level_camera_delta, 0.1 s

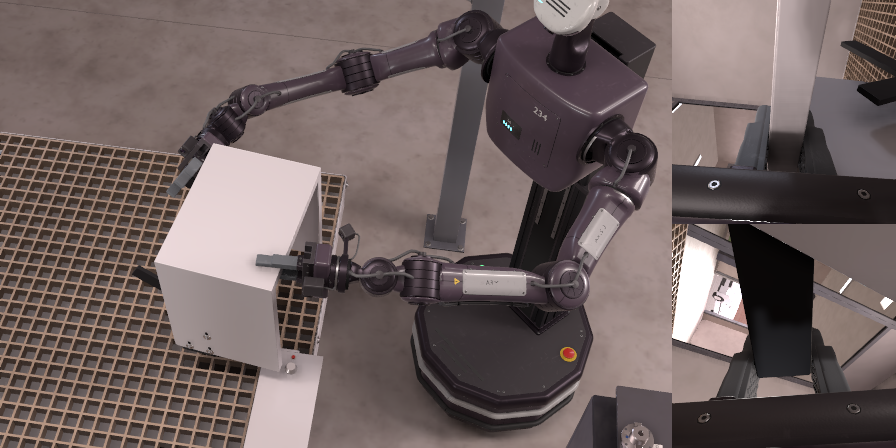R -297 1530 1239, -41 -10 -91, 49 -86 -13, 34. L -106 1425 973, -99 -3 10, -3 100 1, 19. Camera 1812, 1 80 60, 100 -2 0

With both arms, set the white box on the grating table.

R481495547500503502466 L476498549500503501481
